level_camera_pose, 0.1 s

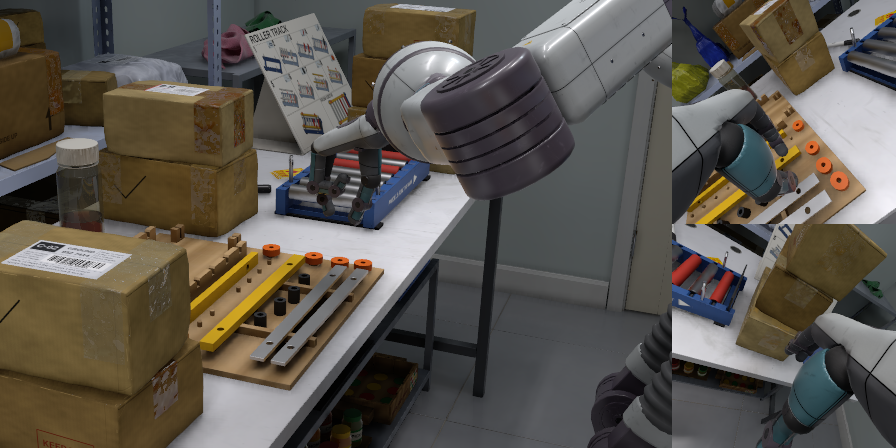R 447 451 2032, 0 100 0, -80 0 60, 119, tips 21 -14 152, 30 130 154, 6 130 155. L 23 489 1414, -4 100 4, 87 5 -49, 12, tips 22 -35 153, 23 -81 154, 9 -54 93. Base. Camera 617, 1 34 94, 100 -3 0
R612613758500600500420500560119t500500500i500500500m500500500 L506622604496600504587505451012t500500500i500500500m500500500 B500500500

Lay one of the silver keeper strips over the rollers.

L504623589496600502592504461012
